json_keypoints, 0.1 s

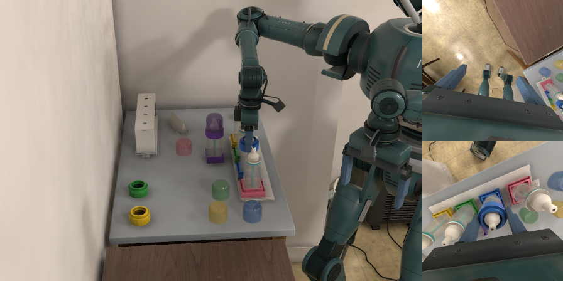R 287 -348 116, 0 0 -100, 77 63 0, 56. L 486 145 291, 0 0 -100, 0 -100 0, 110. Base. Camera 1387 555 962, -62 -60 -51, -69 72 0
{"right": {"points": [286.2, -347.6, 236.4, 257.3, -371.5, 116.3, 315.9, -323.6, 116.5]}, "left": {"points": [485.7, 144.6, 410.9, 485.8, 79.5, 290.9, 485.7, 209.5, 290.9]}, "base": [0.0, 0.0, 0.000]}

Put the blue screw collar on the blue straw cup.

{"right": {"points": [286.4, -347.2, 234.7, 251.6, -355.1, 114.6, 321.8, -339.4, 114.8]}, "left": {"points": [486.0, 144.4, 410.8, 486.1, 79.4, 290.8, 486.0, 209.4, 290.8]}, "base": [0.0, -0.3, 0.000]}
